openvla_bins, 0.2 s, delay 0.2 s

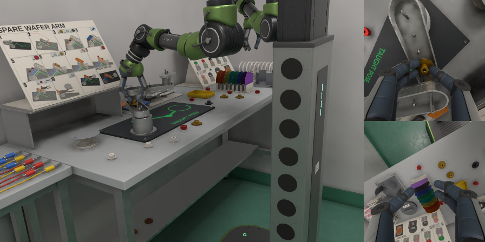R 340 -362 1653, 6 95 30, -83 22 -52, 39, tips 0 -29 145, 12 28 146, -12 28 147. L -179 -85 1292, 6 95 30, -100 4 7, 19, tips 0 18 146, 12 -18 147, -12 -19 147. Base. Camera 403, -6 -95 -30

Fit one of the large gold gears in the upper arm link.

128 128 128 128 128 128 80 128 128 128 128 128 128 128 128 128 128 128 128 128 126 127 10 128 128 128 128 128 128 128 128 128 128 128 128
